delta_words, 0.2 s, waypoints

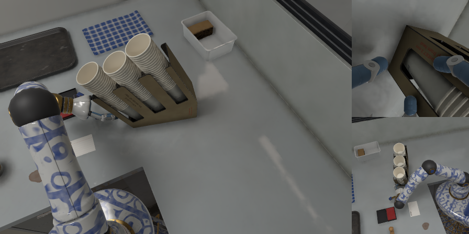R -265 762 492, 85 50 17, 50 -86 -1, 64, tips 0 -40 146, 35 20 146, -35 20 147. Base. Camera 831, -2 86 52, 100 3 0

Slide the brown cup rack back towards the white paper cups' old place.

R right 13 up 1 near 2 ccw 1 open 2t500500500i502505501m500500500 B500500500
